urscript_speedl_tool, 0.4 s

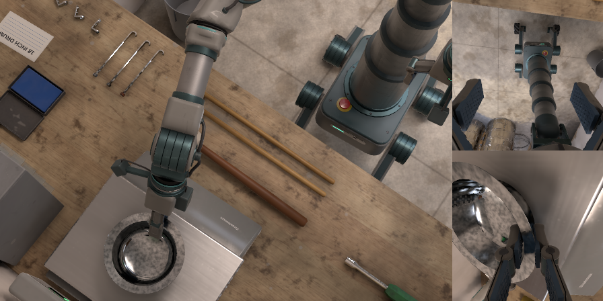R -120 1261 232, -19 88 -44, 32 48 82, 11. L 363 1031 415, 0 100 0, -85 0 52, 96. Camera 1403, 1 96 29, 100 -1 0

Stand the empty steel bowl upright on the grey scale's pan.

speedl(in_tool([0.001, 0.004, 0.006, 0.00, 0.00, 0.00]), a=5) # right
rq_move(255) # right
speedl(in_tool([0.000, 0.000, 0.000, 0.00, 0.00, 0.00]), a=5) # left
rq_move(0) # left
